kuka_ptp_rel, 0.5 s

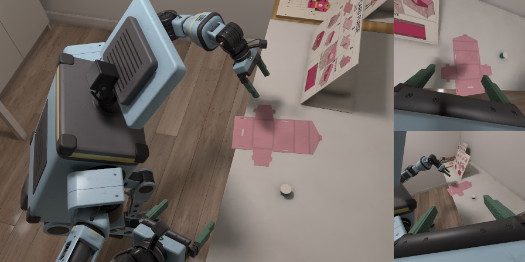R joints 110 120 -31 112 -24 76 -37, 298 -412 1212, 61 66 -45, 76 -65 8, 110. L joints 117 37 -67 95 -101 73 24, 638 120 953, 43 -42 -80, -56 -82 13, 110. Torso joints 308. Base. Camera 322 -755 2050, 4 56 -83, 98 -19 -8

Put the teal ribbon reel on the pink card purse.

R: PTP_REL {A1 0.15, A2 0.05, A3 -0.35, A4 0.16, A5 -0.04, A6 -0.10, A7 -0.12}
L: PTP_REL {A1 2.88, A2 -3.95, A3 -14.52, A4 -12.35, A5 -3.46, A6 -0.90, A7 4.73}
SET_torso({t1 1.3})
